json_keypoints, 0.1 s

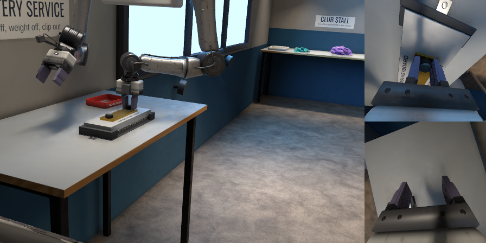R 437 -159 192, 63 -14 -76, -22 -97 0, 70. L 187 29 65, 0 0 -100, -4 100 0, 25. Base. Camera 1587 646 442, -93 -26 -27, -29 96 5
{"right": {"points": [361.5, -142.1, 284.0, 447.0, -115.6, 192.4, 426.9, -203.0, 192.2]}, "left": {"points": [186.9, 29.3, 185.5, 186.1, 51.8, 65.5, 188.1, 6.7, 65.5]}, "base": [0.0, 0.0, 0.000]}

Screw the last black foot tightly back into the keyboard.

{"right": {"points": [361.6, -142.4, 284.1, 447.0, -115.9, 192.3, 426.9, -203.2, 192.2]}, "left": {"points": [186.9, 29.4, 185.4, 191.4, 38.3, 65.4, 182.8, 20.2, 65.5]}, "base": [-0.2, 0.0, 0.000]}
